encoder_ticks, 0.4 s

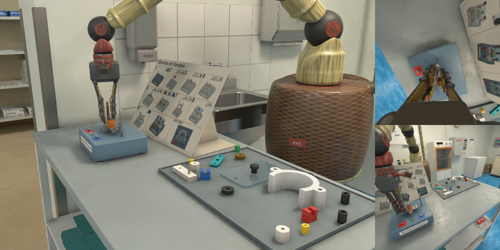R joints 42 48 19 56 0 57 86, 598 -507 106, -1 0 -100, -80 61 1, 16. Torso joints 310. Camera 1337 393 401, -76 -58 -28, -61 79 0
2524,2592,2269,2684,2048,2696,3021,16,310

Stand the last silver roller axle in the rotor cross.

2524,2577,2261,2687,2048,2716,3021,16,310
